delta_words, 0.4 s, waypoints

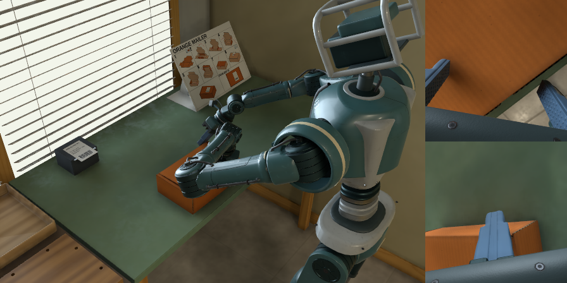R -44 1083 1454, -62 78 -8, 54 50 68, 0. L 8 1076 1267, -23 95 20, 96 26 -13, 110. Base. Camera 1165, 0 60 80, 100 0 0

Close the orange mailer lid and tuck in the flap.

R right 1 down 3 tipaway 0 open 1 L right 1 down 15 tipaway 0 B500500500
